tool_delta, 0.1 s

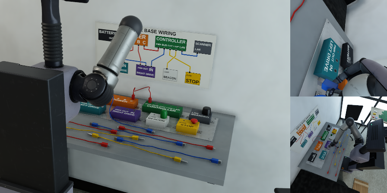R -171 630 1440, 21 96 20, -65 -1 76, 3, tips 13 28 104, 13 49 105, 6 38 53, -8 36 47. Base. Camera 735, 2 38 92, 100 -5 0

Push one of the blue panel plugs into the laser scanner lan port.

R466461496492474477497t503524490i505475488m500499501r500500500
